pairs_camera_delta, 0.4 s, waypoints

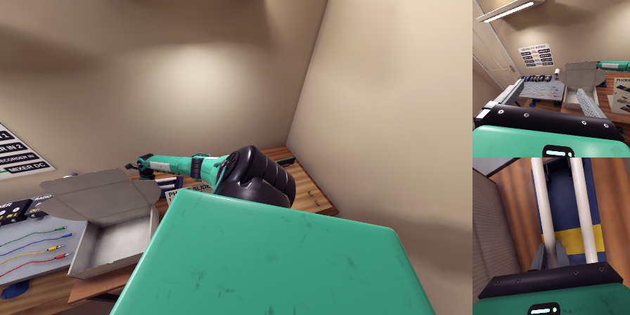R -533 189 919, -34 81 48, -17 -56 81, 20. L -459 270 12, -57 -36 74, 80 -4 60, 110. Base. Head -78 45. Camera 851, 0 -71 -71

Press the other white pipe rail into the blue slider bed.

R: position x=-1 y=+14 z=+14 rotation rx=+0.1 ry=-0.4 rz=-0.3 grip=-20 | L: position x=+1 y=-1 z=+0 | base forward=+0 left=+0 turn_left=+0.0
